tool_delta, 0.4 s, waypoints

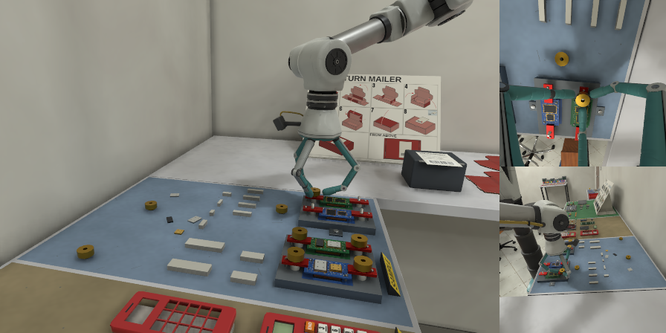R 143 286 661, 0 100 0, 62 0 79, 30, tips 0 -21 168, 18 10 168, -18 11 168. Base. Camera 298, 0 30 95, 100 -2 0

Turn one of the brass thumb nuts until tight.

R500500500500500380499t500500500i500500500m500500500 B500500500
